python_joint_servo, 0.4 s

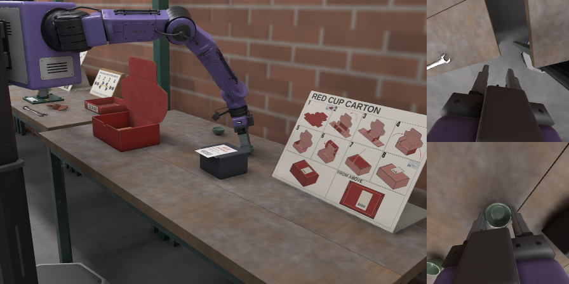R joints 101 36 19 63 112 42 -122, 581 -485 28, 14 -20 -97, -84 -55 0, 54. L joints 155 21 -36 136 -140 9 58, 306 424 142, 14 -1 -99, -60 -80 -8, 40. Torso joints 806. Base. Camera -601 -1311 509, 73 61 -31, 64 -77 2
right.servo_j([1.761, 0.637, 0.323, 1.107, 1.951, 0.727, -2.126])
right.gripper.move(0.054)
left.servo_j([2.699, 0.359, -0.633, 2.380, -2.441, 0.158, 1.005])
left.gripper.move(0.040)
torso.move(0.806)
base.move(0.000, 0.000, 0.000)

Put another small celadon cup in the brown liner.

right.servo_j([1.872, 0.654, 0.280, 1.204, 1.916, 0.748, -2.096])
right.gripper.move(0.049)
left.servo_j([2.702, 0.362, -0.635, 2.381, -2.442, 0.157, 1.003])
